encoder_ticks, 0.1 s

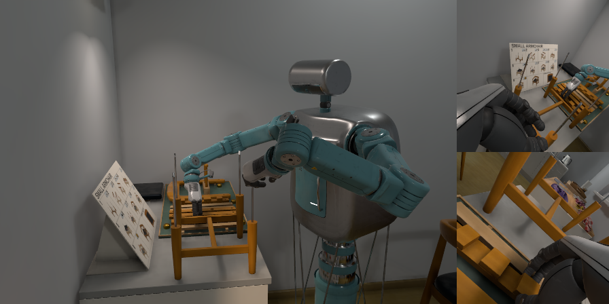R joints 62 57 -65 92 100 -58 -55, 492 -254 807, -1 0 -100, 24 97 0, 24, tips 16 28 124, 24 67 125, 6 68 125. L joints 80 62 -44 83 126 -95 20, 457 286 1110, -58 -58 -57, -80 54 25, 8, tips 15 -35 124, 24 -58 125, 6 -59 125. Torso joints 255. Base. Camera 867 1101 1387, -34 -91 -22, -93 36 -1
2749,2698,1308,3094,3184,1384,1424,24,16,28,124,24,67,125,6,68,125,2954,2756,1551,2993,3487,968,2272,8,15,-35,124,24,-58,125,6,-59,125,255,0,0,2048

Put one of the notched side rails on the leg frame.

2803,2726,1313,3140,3202,1343,1470,9,17,49,117,23,56,122,5,57,121,2953,2756,1551,2993,3487,969,2272,8,15,-35,125,24,-58,125,6,-59,125,256,0,0,2048
